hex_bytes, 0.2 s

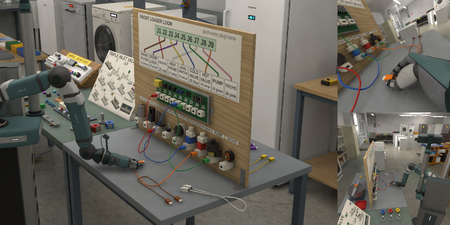R -141 985 2117, 76 39 52, 57 0 -82, 7, tips 16 30 124, 16 59 126, 7 44 68. Base. Camera 995, 0 33 94, 100 1 0

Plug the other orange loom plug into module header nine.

7F77FA7FF800800800FFF800800800800800800800800800800800800
